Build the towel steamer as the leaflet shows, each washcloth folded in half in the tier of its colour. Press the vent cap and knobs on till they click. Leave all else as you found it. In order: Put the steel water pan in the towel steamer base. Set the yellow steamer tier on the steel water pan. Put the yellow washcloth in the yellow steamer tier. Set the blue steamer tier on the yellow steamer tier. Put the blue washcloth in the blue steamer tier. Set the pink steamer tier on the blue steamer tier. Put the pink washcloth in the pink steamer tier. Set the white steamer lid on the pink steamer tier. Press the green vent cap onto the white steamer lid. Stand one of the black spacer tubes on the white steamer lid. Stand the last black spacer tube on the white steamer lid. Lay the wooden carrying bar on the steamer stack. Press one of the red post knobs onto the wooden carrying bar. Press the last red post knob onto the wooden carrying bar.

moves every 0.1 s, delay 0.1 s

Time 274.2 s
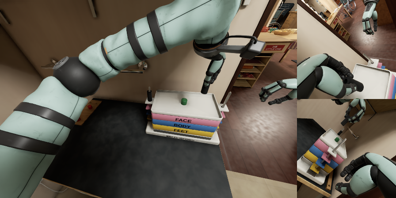C540 R605572325468594513416465542014t513526605i518553605m503553605e620559245 L546546322499600500431499428011t512473604i518451605m503447605e458527306 E514524

L536499503501503499500
L535500505500504499500
L533503507500505499500
L526504507501504499500
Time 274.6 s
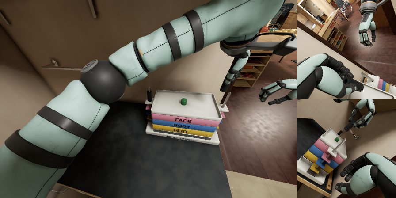C540 R605572325468594513416465542014t513526605i518553605m503553605e620559245 L562546324499600499427499431011t513473604i518451605m503448605e474528300 E514524

L517504506501503499500
L507501504
hold
L498498499
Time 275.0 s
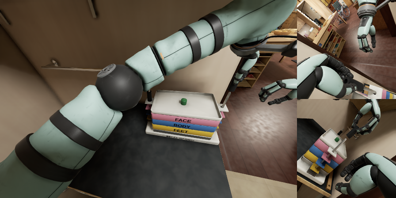C540 R605572325468594513416465542014t513526605i518553605m503553605e620559245 L569548327499600500425499434011t513473604i518451605m503448605e483529295 E514524

hold
hold
hold
L498499500
L497499500
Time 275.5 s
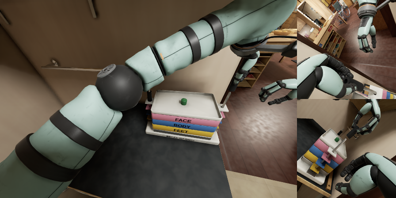C540 R605572325468594513416465542014t513526605i518553605m503553605e620559245 L569548327499600500425500434011t513473604i518451605m503448605e483529295 E514524

L497498499
hold
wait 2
L498499498
L498500498501500499500
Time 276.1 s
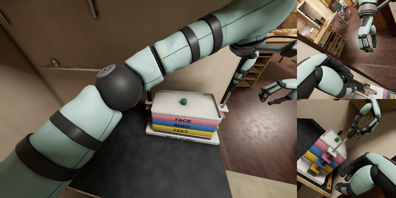C540 R605572325468594513416465542014t513526605i518553605m503553605e620559245 L569548327500600500425500434011t513473604i518451605m503448605e483529295 E514524

L498501498
L498501498501500499500
L498502498
L498503498
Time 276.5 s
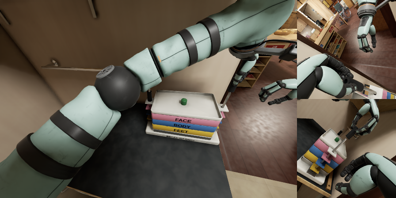C540 R605572325468594513416465542014t513526605i518553605m503553605e620559245 L569549326501600501425502434011t513473604i518451605m503448605e482530296 E514524

L499503498
L499503499
L498504499
L498504499
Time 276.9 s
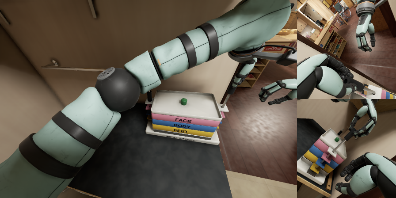C540 R605572325468594513416465542014t513526605i518553605m503553605e620559245 L569551326501600502425502434011t513473604i518451605m503448605e482531297 E514524

L498504499
L498504498
L498503498
hold
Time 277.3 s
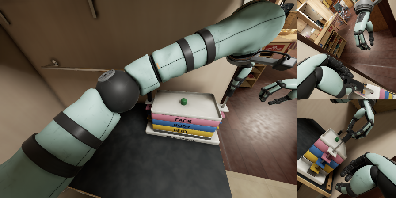C540 R605572325468594513416465542014t513526605i518553605m503553605e620559245 L569554326501600501425502434011t513473604i518451605m503448605e481533298 E514524

hold
hold
L498501499
L498505499
L499509499
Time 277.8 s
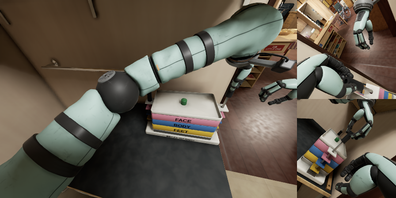C540 R605572325468594513416465542014t513526605i518553605m503553605e620559245 L569555326501600502425502434011t513473604i518451605m503448605e481533298 E514524

L499512499
L498513499
L498513499
L498513498
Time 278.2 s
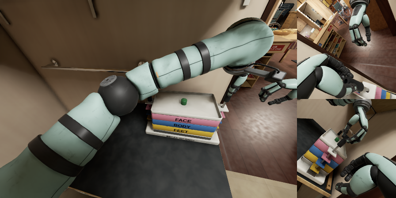C540 R605572325468594513416465542014t513526605i518553605m503553605e620559245 L569561326501600502425502434011t513473604i518450605m503448605e480537299 E514524

L498512499
L498510499t500490497m501505498
L499507499
L498502499
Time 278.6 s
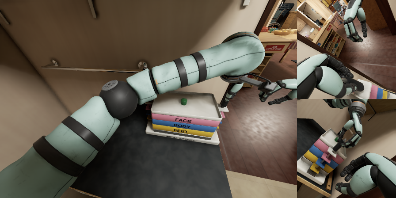C540 R605572325468594513416465542014t513526605i518553605m503553605e620559245 L569567326501600501425502434011t513473604i518450605m503448605e479540300 E514524

hold
hold
L499499499
L499500499
L498501499
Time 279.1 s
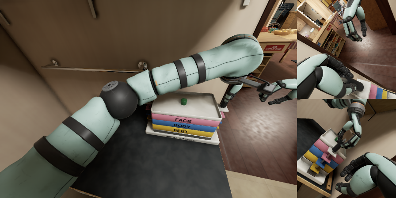C540 R605572325468594513416465542014t513526605i518553605m503553605e620559245 L569567326501600501425502434011t513473604i518451605m504448605e479541300 E514524

L498501499
L498501499
L498501498
L498501499
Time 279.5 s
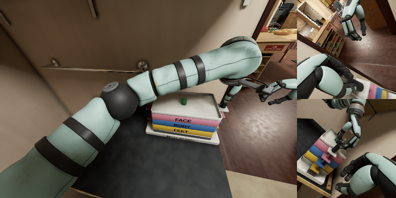C540 R605572325468594513416465542014t513526605i518553605m503553605e620559245 L569568326501600502425502434011t513473604i518451605m504448605e479542300 E514524

L499501499
L499501499
hold
hold
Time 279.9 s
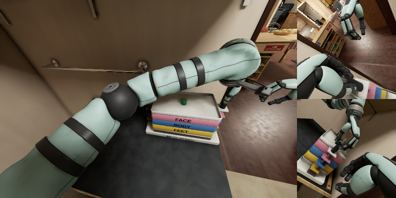C540 R605572325468594513416465542014t513526605i518553605m503553605e620559245 L569569327501600502425502434011t512473604i518451605m504448605e479542301 E514524

L499499499
hold
hold
L498499499
L498498499
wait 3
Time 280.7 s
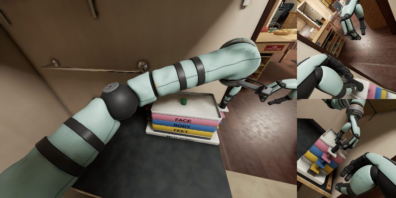C540 R605572325468594513416465542014t513526605i518553605m503553605e620559245 L569569326501600501425502434011t512473604i518451605m504448605e479542300 E514524

Lt501490497m500504499
L499499499t501495499i499503499m500502500
Lt500501500i500499500m500500499
Lm500499500
Lt500502500i500498500m500498500
Lt500502500i500498500m500497500
Lt500503500i500496500m500496500
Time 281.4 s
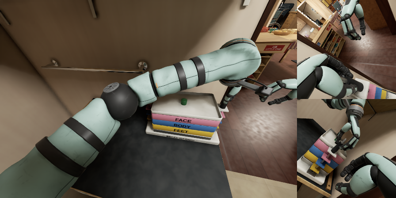C540 R605572325468594513416465542014t513526605i518553605m503553605e620559245 L569569327501600501425502434015t512475605i518449605m504446605e479542300 E514524

Lt500507500i500490500m500492500
Lm500494500
hold
hold
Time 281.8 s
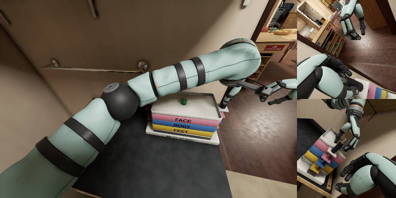C540 R605572325468594513416465542014t513526605i518553605m503553605e620559245 L569569326501600501425502434029t512482605i518440605m504439605e479542300 E514524

hold
hold
hold
L498490498
L497481498
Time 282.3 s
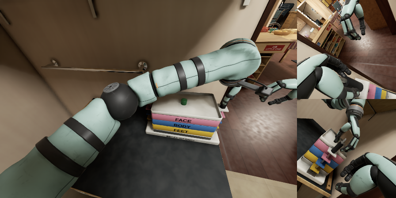C540 R605572325468594513416465542014t513526605i518553605m503553605e620559245 L569569326501600501425501434031t512483605i518439605m504439605e479542300 E514524

L495471498499501500500
L492465497
L480472493499501500500
L468483489
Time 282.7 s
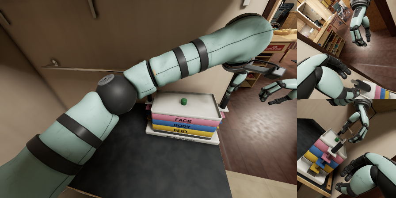C540 R605572325468594513416465542014t513526605i518553605m503553605e620559245 L567557325501600500424501435031t512483605i518439605m504439605e479536300 E514524

L461492487500502500500
L460497487500502501500
L460500487499502501500
L460501487499502500500
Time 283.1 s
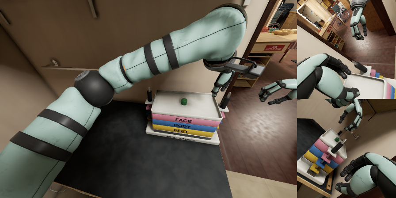C540 R605572325468594513416465542014t513526605i518553605m503553605e620559245 L551554320501600501423501437031t512483605i518439605m504439605e464535306 E514524

L459503490500503500500
L458504493500503500500
L457505497500504499500
L458506501501504498500
